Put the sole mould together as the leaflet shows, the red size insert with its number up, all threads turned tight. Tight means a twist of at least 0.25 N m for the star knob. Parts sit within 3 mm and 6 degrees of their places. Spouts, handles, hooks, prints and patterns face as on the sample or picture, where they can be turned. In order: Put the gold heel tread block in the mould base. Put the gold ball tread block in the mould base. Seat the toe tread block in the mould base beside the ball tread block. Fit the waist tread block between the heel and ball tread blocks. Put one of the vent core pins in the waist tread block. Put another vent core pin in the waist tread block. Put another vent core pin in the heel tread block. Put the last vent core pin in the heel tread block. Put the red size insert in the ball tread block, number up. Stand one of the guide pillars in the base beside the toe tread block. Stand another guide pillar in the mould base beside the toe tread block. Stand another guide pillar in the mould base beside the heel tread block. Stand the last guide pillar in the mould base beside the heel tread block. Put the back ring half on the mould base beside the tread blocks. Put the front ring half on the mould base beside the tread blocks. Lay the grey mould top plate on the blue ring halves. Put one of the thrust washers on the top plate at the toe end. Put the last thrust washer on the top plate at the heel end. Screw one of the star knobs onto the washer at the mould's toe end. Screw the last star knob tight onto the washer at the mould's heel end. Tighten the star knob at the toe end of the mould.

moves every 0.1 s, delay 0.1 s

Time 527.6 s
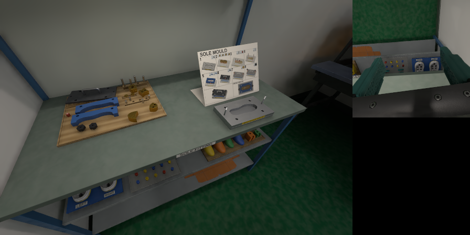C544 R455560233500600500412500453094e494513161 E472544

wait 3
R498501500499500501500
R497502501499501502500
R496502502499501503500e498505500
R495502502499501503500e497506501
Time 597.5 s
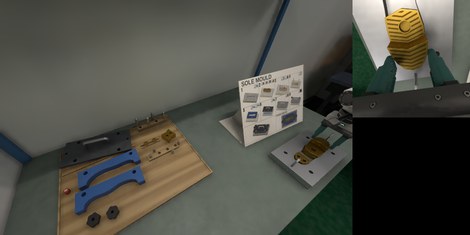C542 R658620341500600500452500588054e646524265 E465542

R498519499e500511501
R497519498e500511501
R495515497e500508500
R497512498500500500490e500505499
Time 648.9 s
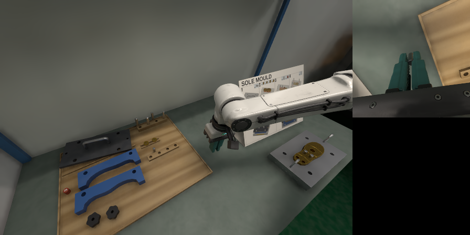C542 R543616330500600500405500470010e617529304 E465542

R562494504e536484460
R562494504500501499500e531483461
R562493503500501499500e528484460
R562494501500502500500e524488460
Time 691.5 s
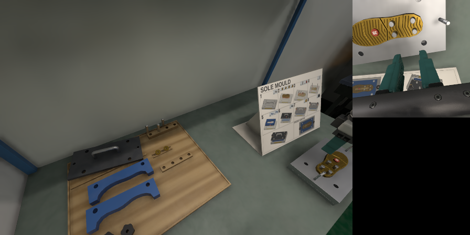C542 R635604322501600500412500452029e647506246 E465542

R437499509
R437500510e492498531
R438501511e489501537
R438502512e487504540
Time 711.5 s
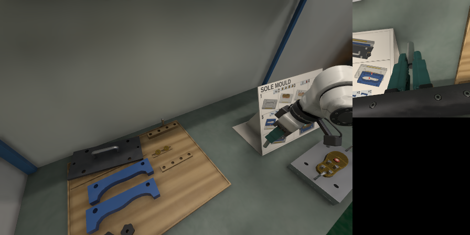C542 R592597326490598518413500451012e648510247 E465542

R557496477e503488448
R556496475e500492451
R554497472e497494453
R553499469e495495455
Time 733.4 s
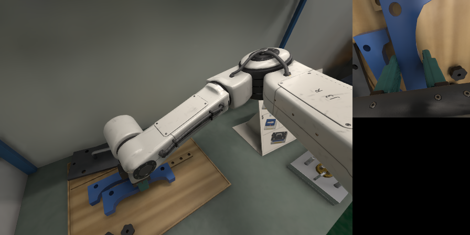C542 R477618300500600500547500412039e553536325 E465542

R544488528e550483497
R545488526e550483494
R547490522
R548489519500500500500
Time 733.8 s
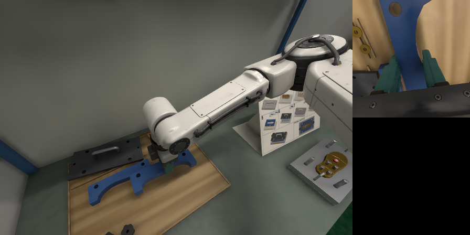C542 R496614312500600500547500412039e574529324 E465542

R550488516e550485483
R551489514e549484480
R551489512e548484477
R551489509e545483474
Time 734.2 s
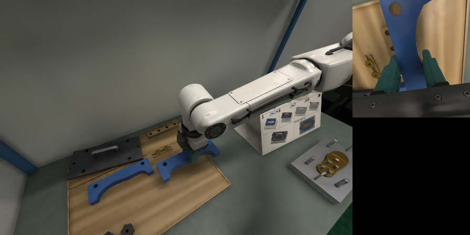C542 R517610319500600500547500412039e596523317 E465542

R552490506e542484471
R552489505e543484467
R552489503500500500500e541484464
R553489502e536484462
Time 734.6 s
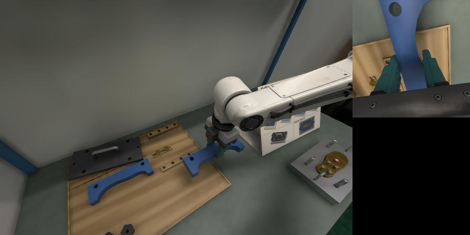C542 R540606322500600500547500412039e615517304 E465542

R553489500e533483460
R552489499e531484458
R552490499e528485457
R553490499e522484458
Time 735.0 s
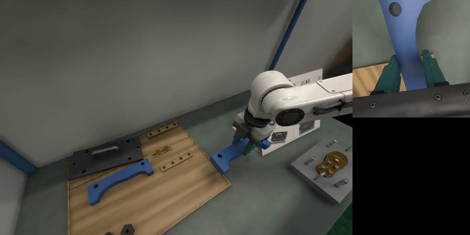C542 R562603322500600500548500412039e631510287 E465542

R553491499e519487459
R552491500e516489461
R553491501e515494461
R553492501e516508462
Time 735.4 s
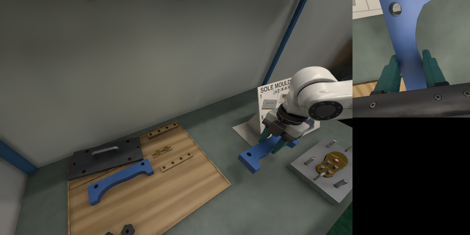C542 R588600322500600500548500412039e642505265 E465542

R553493502e515511464
R552494503500500500500e510505470
R553495504e505499477
R553496505e504500481
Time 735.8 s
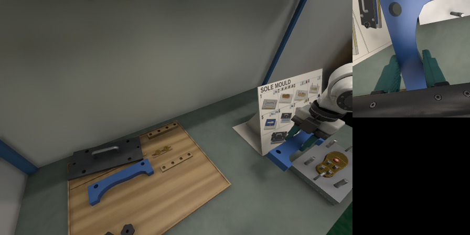C542 R608598323500600500548500412039e646508254 E465542

R553498506e503502487
R552500508e503505492
R552502509e503509496
R550505510e502510501
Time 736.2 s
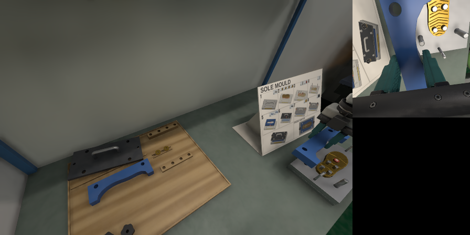C542 R631599326500600500548500412039e648510247 E465542

R547510510e502514505
R541514510e502517508
R527515506e501514508
R513514503e501512506
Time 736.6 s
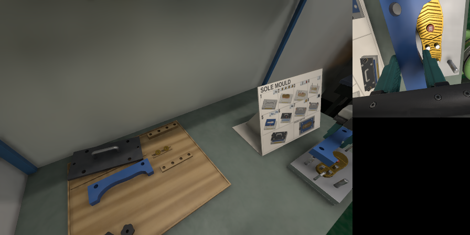C542 R650605330500600500548500412039e649516248 E465542

R504507502e500505504
hold
hold
hold
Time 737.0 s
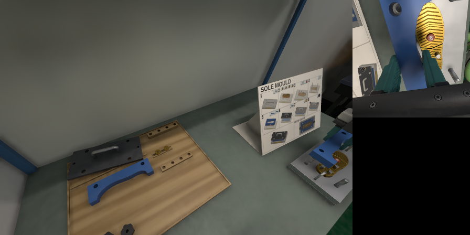C542 R652608331500600500548500412039e649519250 E465542

hold
hold
hold
R499497499
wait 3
R501503500
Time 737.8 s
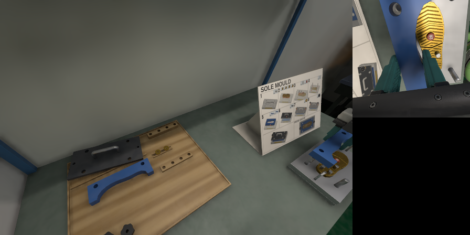C542 R652608330500600500548500412039e649519250 E465542

R501508500499499500500
R500508499
R500505500
R500510499
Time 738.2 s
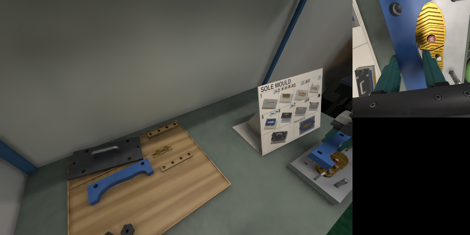C542 R652611330500600499548499412039e649521250 E465542

R499515500
R499518500
R500518500
R500515499e500509503
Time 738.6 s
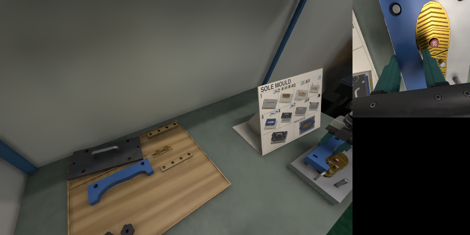C542 R652618331500600500548499412039e650525251 E465542

R500510499
R500503500
hold
hold
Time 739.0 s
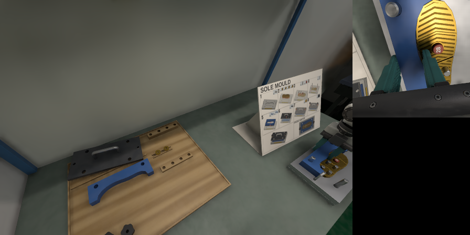C542 R652624330500600500548500413039e650529252 E465542

R500500500500500500510
R500500500500500500506
hold
hold
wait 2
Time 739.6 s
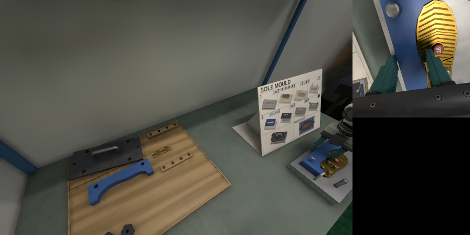C542 R652624331500600500548500413045e650530252 E465542

R500498499
R500491499
R498483499500500500508
R492474499e500481495
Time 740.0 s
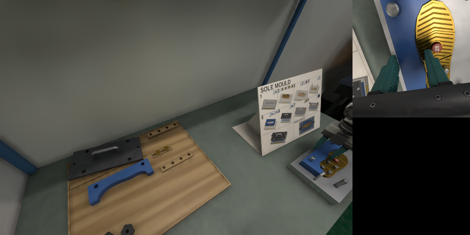C542 R652622330500600500548500412045e650529252 E465542

R482469498e499476496
R466473496e498477497
R451481495e498483498
R442489494e497486504
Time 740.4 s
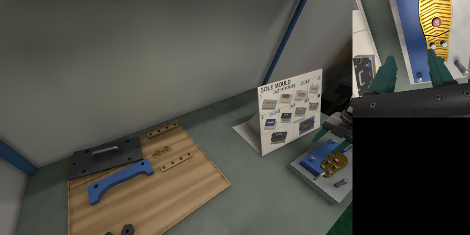C542 R641610329500600500548500412053e649520250 E465542

R439496493e497491508
R437501493e497498513
R437502493e496501518
R437503493e495503522
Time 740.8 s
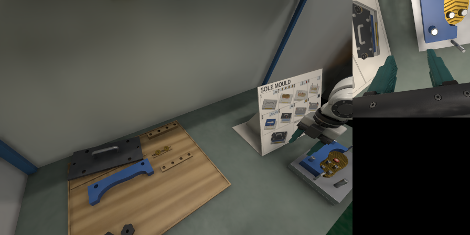C542 R615609326501600500548500412053e648516253 E465542

R437503493e493506527
R437503493e491508531
R437503493e488510535
R438503493e483512540
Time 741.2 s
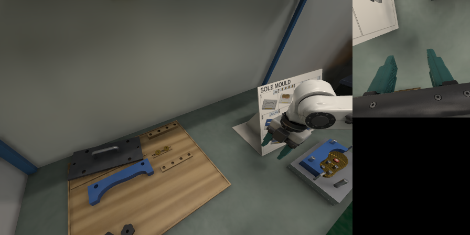C542 R588610323501600500548500413053e645518265 E465542

R438503493e479513543
R437503493e474514546
R437503493500499501500e470514546
R437503493
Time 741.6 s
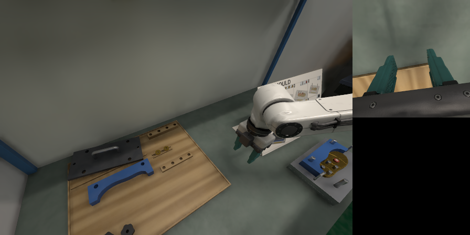C542 R557612320500600500549499413053e632525289 E465542

R437503493
R437503493
R438503493
R438503493
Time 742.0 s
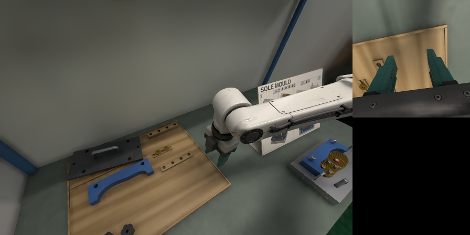C542 R533613317500600499549499413053e618530303 E465542

R437503493e441512534
R437502493e440510529
R437502493e438509524
R438503493
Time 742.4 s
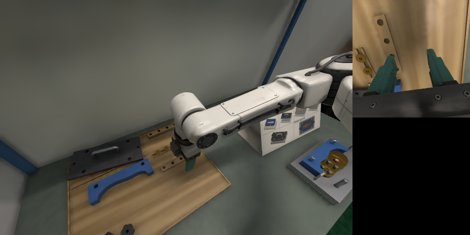C542 R506614314500600499549499413053e593536318 E465542

R438503493
R438502493
R437503493e438505504
R438503493
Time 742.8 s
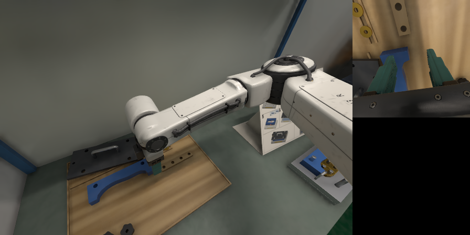C542 R479615311500600499549499413053e566539324 E465542

R440502494
R448502494
R458501495501499501500
R472501497
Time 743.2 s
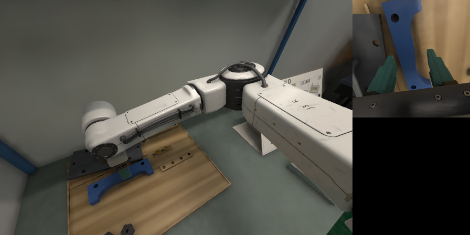C542 R455616308500600499549499413053e541542323 E465542

R484501499e484498496
R493500500500500500500
hold
hold
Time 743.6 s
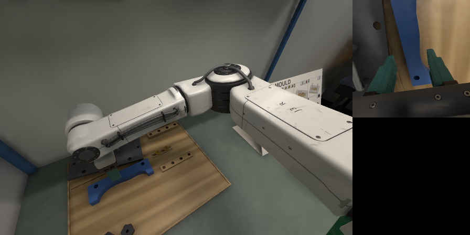C542 R449617307500600500550500413053e533543321 E465542

hold
hold
hold
R501500500
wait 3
R500509499
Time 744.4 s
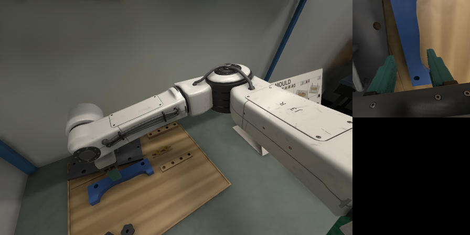C542 R449617307500600500550500413053e533543321 E465542

R501519499500499500500
R501523499
R500521500
R500518499
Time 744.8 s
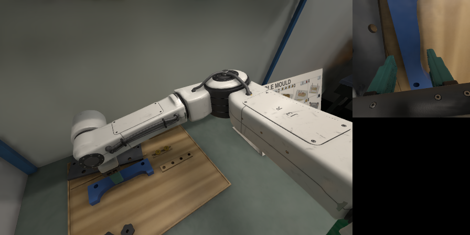C542 R449624307500600500551500414053e533547320 E465542

R500514499
R500508500
hold
R500500500
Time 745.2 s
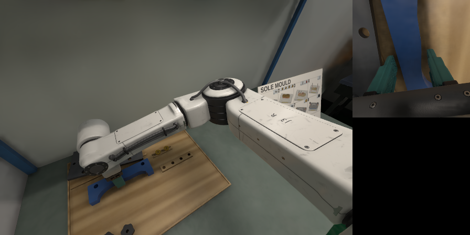C542 R449630307500600500551500414053e532551319 E465542

R500500499500500500460
R500500499500500500460
R500499500500500500460
hold
R500499500500500500460
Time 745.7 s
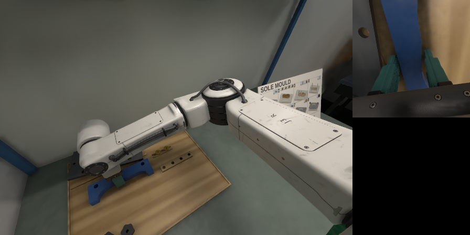C542 R449630307500600500551500414039e532551319 E465542

R500499500500500500464
R500498500
R501491500
R503482501500501500500e505486504
R512472505500506500500
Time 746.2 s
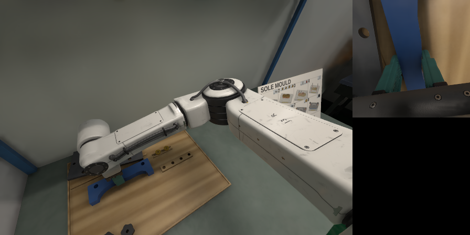C542 R450628307500600499551499414036e533549320 E465542

R524466510500511500500
R534466514500515500500
R540467516500518500500
R543470517500519499500e545482507
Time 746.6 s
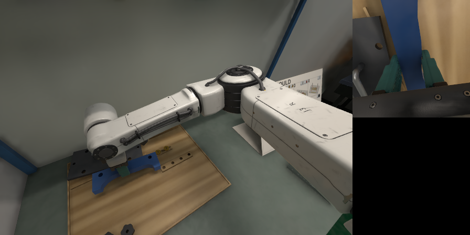C542 R458617311499600499538500407036e543544323 E465542

R543472517500520499500e543483504
R543474517500520499500e544485501
R543475516500519500500e543483499
R544478515500519500500e543484497
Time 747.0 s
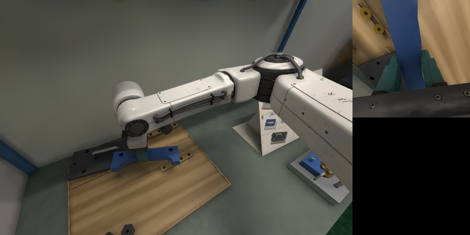C542 R479606319500600500505500400036e567537324 E465542

R544479513500519499500e543488494
R544479511500519499500e544487492
R544481509500519500500
R546485507500520500500
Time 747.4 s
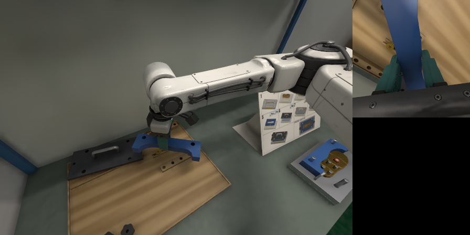C542 R495598324500600500480500402036e581532322 E465542

R546485506500520500500e544490483
R546485505499519499500e543489481
R546487503499519499500e540490479
R546488502500519500500e542490475
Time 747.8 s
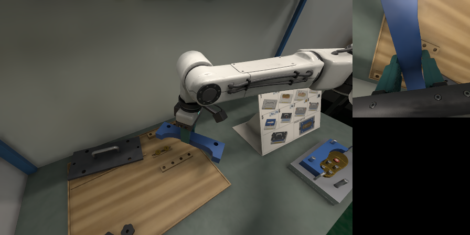C542 R515593326500600500452500412036e600529315 E465542

R547489501500519500500e539491473
R548490500500519499500e540493470
R548491498499519499500e537492468
R547492497499519500500e535494466
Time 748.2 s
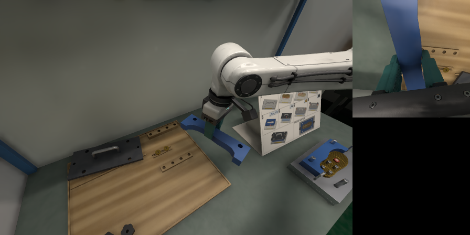C542 R535589327500600500429500429036e618526303 E465542

R547493497500519500500e534494463
R548494496500519500500e533495460
R549494495499519500500e528495460
R549494495499519499500e527497459
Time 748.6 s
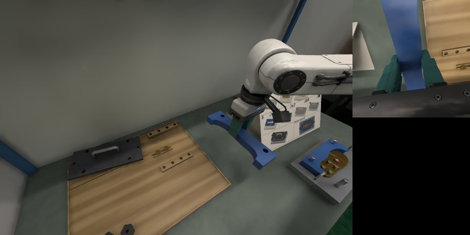C542 R556587326499600500412500453036e633524287 E465542

R548495495500519499500e523496459
R547496494500519500500e520497459
R548497494500519500500e517496459
R548497494500519500500e515497459
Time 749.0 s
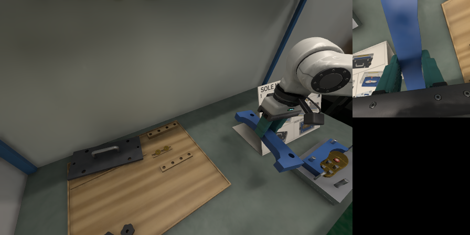C542 R577586323500600500402500480036e644523269 E465542

R548498494499519500500e512499462
R547498494499519500500e509498465
R547499494500520500500e507501467
R547500494500520500500e506501468
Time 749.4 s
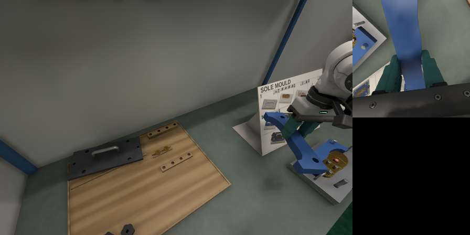C542 R600586321500600500401500512036e650523249 E465542

R546501493500519500500e504501471
R546503493500519500500e503502473
R546504493500519500500e502503476
R545505493500519500500e501502479
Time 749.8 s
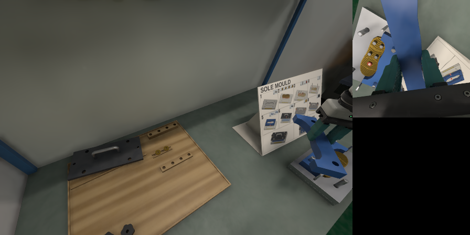C542 R618588318500600500407500537036e651524239 E465542

R544507493499519500500e501504481
R544509492499519500500e500505486
R544511492500519500500e500506487
R544513492500519500500e500508488
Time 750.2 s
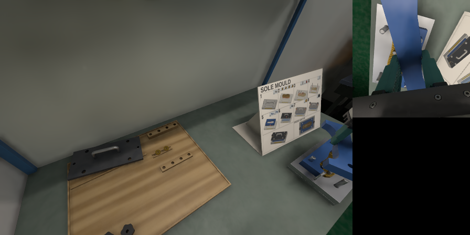C542 R637592315500600499422500562036e652526231 E465542

R543515492500519500500e500509490
R540519492500518500500e501512493
R536520493500516499500
R525520496500511500500
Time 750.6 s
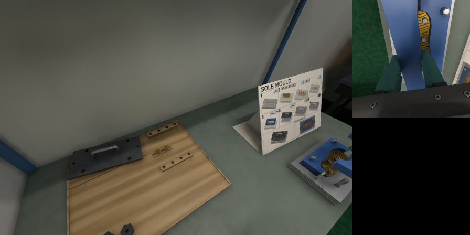C542 R656600312500600500443500582036e652531227 E465542

R513516498500505500500
R504507499500502500500
R500501500
hold
